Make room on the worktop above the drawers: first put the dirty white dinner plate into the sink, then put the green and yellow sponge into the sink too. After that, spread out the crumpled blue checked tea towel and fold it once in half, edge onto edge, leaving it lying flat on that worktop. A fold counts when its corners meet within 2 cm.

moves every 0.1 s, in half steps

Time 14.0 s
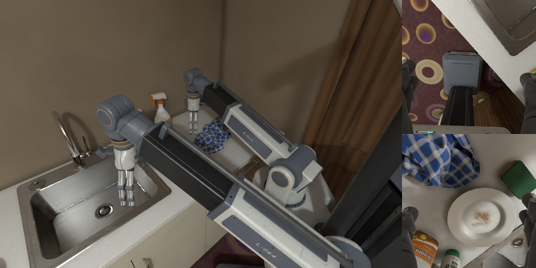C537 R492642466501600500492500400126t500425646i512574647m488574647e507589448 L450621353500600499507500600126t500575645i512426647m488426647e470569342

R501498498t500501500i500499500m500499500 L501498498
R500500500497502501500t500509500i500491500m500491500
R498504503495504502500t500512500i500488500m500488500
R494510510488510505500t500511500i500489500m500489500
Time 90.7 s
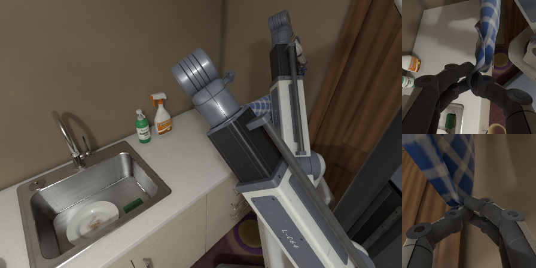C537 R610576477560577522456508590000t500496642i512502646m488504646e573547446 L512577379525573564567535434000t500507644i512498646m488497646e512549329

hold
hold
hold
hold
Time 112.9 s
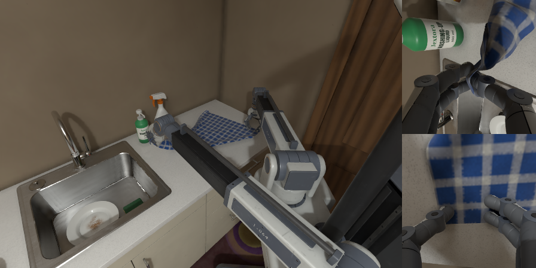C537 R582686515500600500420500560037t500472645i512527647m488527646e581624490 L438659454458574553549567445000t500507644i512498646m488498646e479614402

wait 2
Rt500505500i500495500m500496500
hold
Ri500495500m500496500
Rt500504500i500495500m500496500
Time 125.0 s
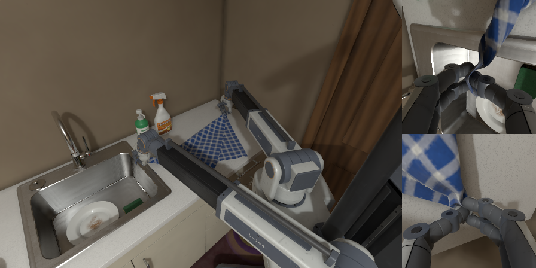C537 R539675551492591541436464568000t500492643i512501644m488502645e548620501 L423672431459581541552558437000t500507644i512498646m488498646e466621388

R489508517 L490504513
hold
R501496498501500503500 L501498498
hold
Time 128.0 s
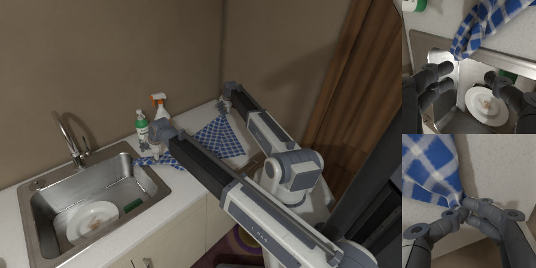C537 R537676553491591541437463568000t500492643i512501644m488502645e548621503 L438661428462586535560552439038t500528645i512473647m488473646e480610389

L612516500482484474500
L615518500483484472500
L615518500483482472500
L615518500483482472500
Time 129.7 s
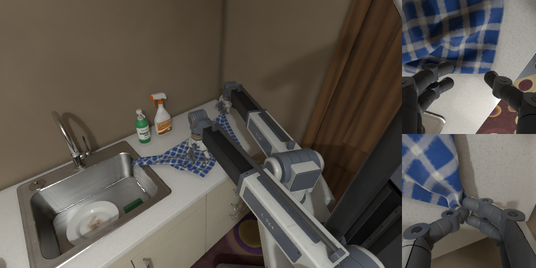C537 R537676553491591541437463568000t500492643i512501644m488502645e548621503 L496672427500600500589500454038t500528645i512473647m488473646e508613405

L502542501
L502552501
L504552500
L503542499
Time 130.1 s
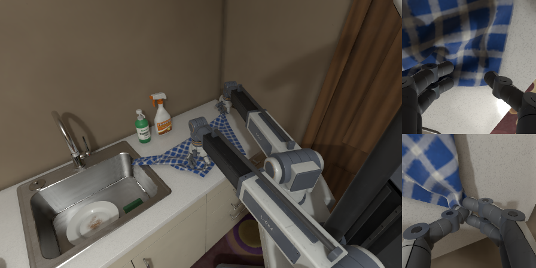C537 R537676553491591541437463568000t500492643i512501644m488502645e547621503 L497683428500600500589500454038t500528645i512473647m488473646e508621405

L501528498
L501516498
L501510498
hold
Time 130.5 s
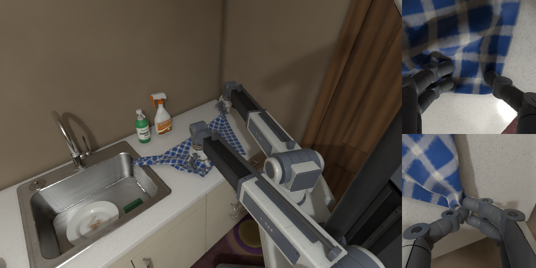C537 R537676553491591542437462568000t500492643i512501644m488502645e548621503 L497687428500600500589500454038t500528645i512473647m488473646e508625405

hold
Lt500496501i500505500m500504501
hold
Lt500496500i500505500
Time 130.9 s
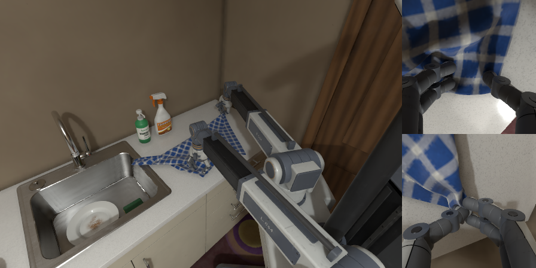C537 R537676553491591541437462568000t500492643i512501644m488502645e547621503 L497687428500600500589500454034t500526646i512476647m488475646e508624405

Lt500495500i500505500m500505500
Lt500495500i500505500m500505500
Lt500495500i500505500
Lt500496500i500505500m500504500
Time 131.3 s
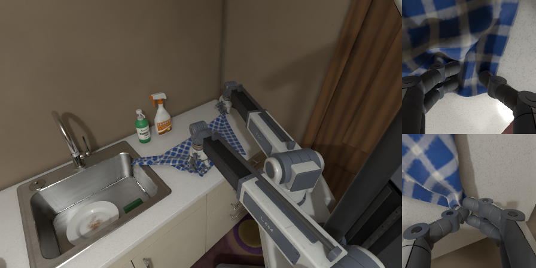C537 R537676553491591541437462568000t500492643i512501644m488502645e547621503 L497687428500600500589500454023t500521645i512482647m488479646e508625405

Lt500496500i500505500m500504500
Lt500496500i500505500
Lt500496501i500505500m500504501
Lt500497501i500505500m500504501
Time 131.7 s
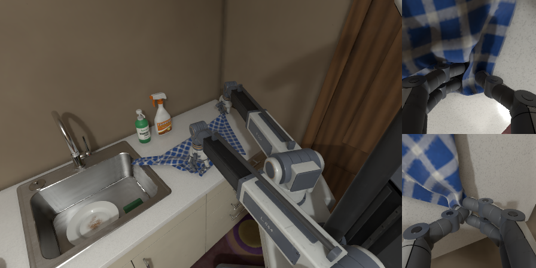C537 R537676553491591541437462568000t500492643i512501644m488502645e547621503 L497687428500600500589500454014t500516645i512487647m488482646e509625405

Lt500496501i500505500
Lt500496500i500505500m500505500
Lt500500501i500505500m500505500
Lt500501500i500506500m500505500
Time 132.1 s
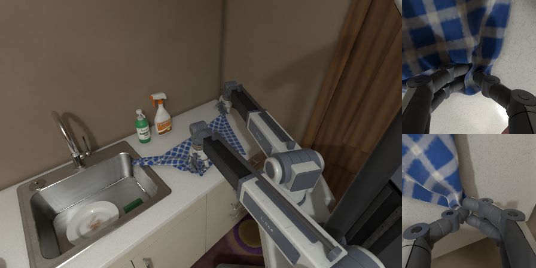C537 R537676553491591541437462568000t500492643i512501644m488502645e547621503 L497687428500600500589500454007t500514646i512492647m488487646e509624405

Li500506499m500505500
Li500506499m500505500
Li500506499m500505500
Lm500504500
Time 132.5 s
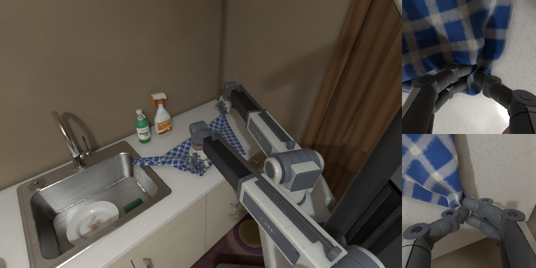C537 R537676553491591541437462568000t500492643i512501644m488502645e547621503 L497687428500600500589500454003t500515645i512497647m488492646e508624405

Lm500504500
Lm500504500
Lm500504500
Lt500489496i500510496m500507497
Lt500477489i500519490m500516492
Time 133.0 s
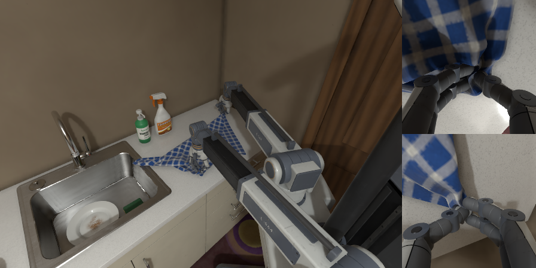C537 R537676553491591541437462568000t500492643i512501644m488502645e547621503 L497687428500600500589500454000t500514645i512500646m488495645e508624405

Lt500468481i500525484m500522487
hold
Li500522486
L499506497500498500500
hold
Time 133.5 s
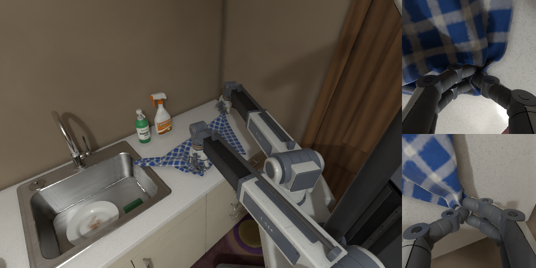C537 R537676553491591541437462568000t500492643i512501644m488502645e548621503 L497687428500600500589500454000t500512644i512501645m488497644e508625405

hold
R509488491498500499500 L498494495502502501500
R521476482 L499478490505504503500
R539456467496500495500 L498450483509506505500
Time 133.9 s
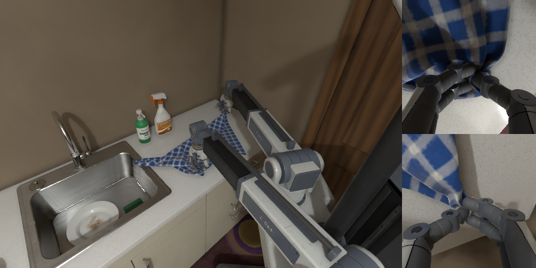C537 R540673551491591541436464568000t500492643i512501644m488502645e549619502 L497685427499600502588502453000t500512644i512501645m488498644e509623404

R553440454494500494500 L496424477510508508500
R562426445492500493500 L496408475511510509500
R564424442492502493500 L497406473512512507500
R564422442493504492500 L501406469513512505500
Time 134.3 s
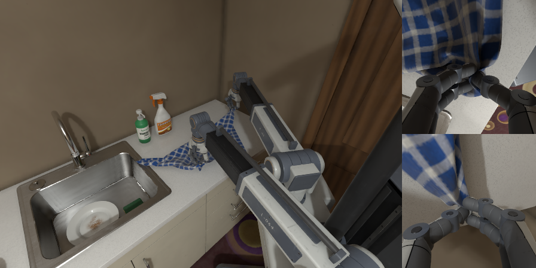C537 R552659539496593536435470570000t500492643i512501644m488502645e557607494 L496667422495599510584510447000t500512644i512501645m488498644e511610395

R562422443494504490500 L504408463515510502500
R562420443496506486500 L508410461516510500500
R559418443497508485500 L512412458515510497500
R559418443498510483500 L513412457515510497500
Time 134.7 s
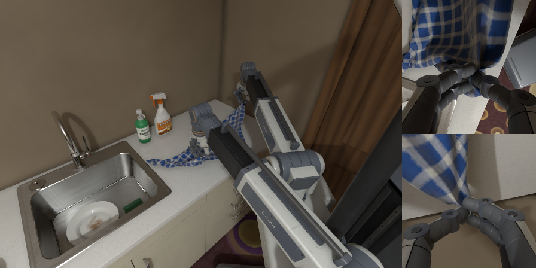C537 R564643528506594533436478574000t500492643i512501644m488502645e563594484 L497649415497598522580515442000t500512644i512501645m488498644e512596382

R559418443500508484500 L513412457515510497500
R558418441500508484500 L513412457515510497500
R558418441498508483500 L513412457515510497500
R557418442498510483500 L513414457514510496500
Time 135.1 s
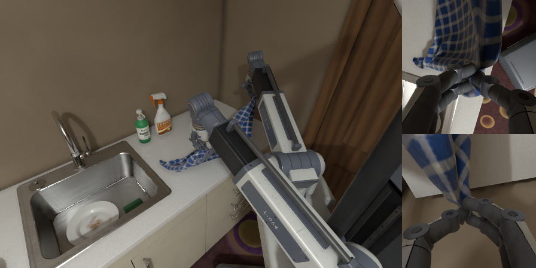C537 R576627516518593532439485578000t500492643i512501645m488502645e566581474 L500631407500595532576521439000t500511644i512501645m488498644e513584369

R559418443498510483500 L513414457514510496500
R559418443500508484500 L513414457516510495500
R557418442498508483500 L512414454516510495500
R557418442498508483500 L512414454515510497500
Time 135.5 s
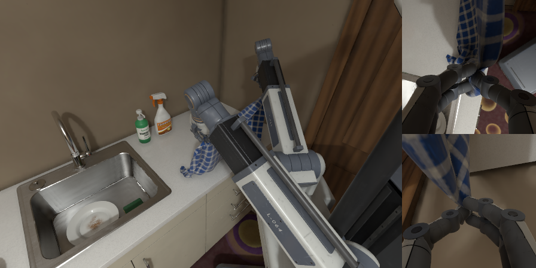C537 R587613506529591530442492581000t500492643i512501645m488502645e570570466 L502616400505591541573524436000t500511644i512501645m488498644e513572357

R557418442499508481500 L513412457515512497500
R560418442501510482500 L513412457515510497500
R560418442500510484500 L513414457515510494500
R559418443498508483500 L513414457515510494500
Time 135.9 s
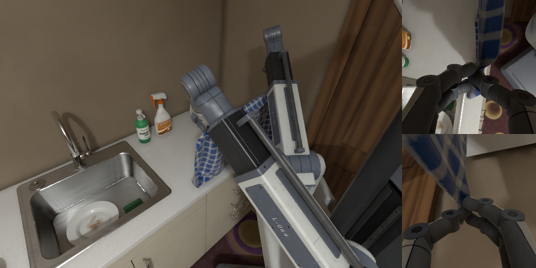C537 R600594492542587527447499585000t500492643i512501645m488502644e574558457 L505596391512585551569530434000t500511644i512501645m488498644e512560346

R558418445498508483500 L510414457515510497500
R557422447501508482500 L510416457515510497500
R555428450500508484500 L509424459514510496500
R544444462501506487500 L505442466509508496500
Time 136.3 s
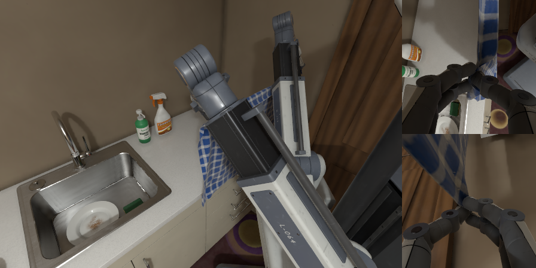C537 R610579481552582523452506587000t500492643i512500644m488502644e577548450 L507580383518579558565535433000t500511644i512501645m488498644e511549336

R530462478500504491500 L501460478505504498500
R517482491501502494500 L498480487503502499500
R509492500 L495492493
hold
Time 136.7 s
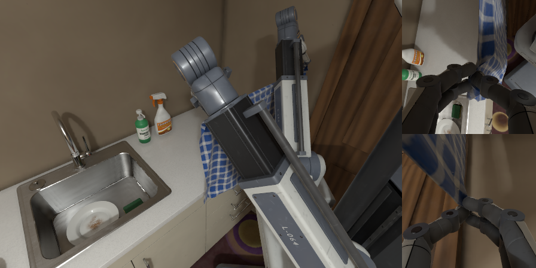C537 R613576478555581523453507588000t500492643i512500644m488502644e578544447 L508576382519578560564536432000t500511644i512501646m488498644e511546334

hold
hold
hold
hold
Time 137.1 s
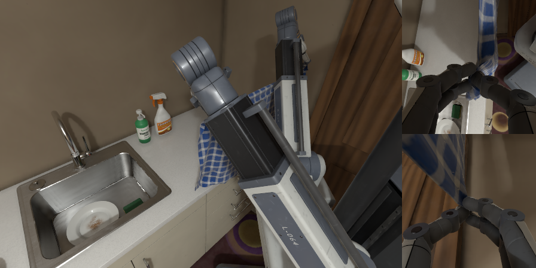C537 R613576478555581522453507588000t500492643i512500644m488502644e578544447 L508576382519578560564536432000t500511644i512501646m488498644e511546334

hold
R504512505501496503500 L497512494497498501500
R503526504502494508500 L498526492495498502500
R502548501504490518500 L500548491491496504500
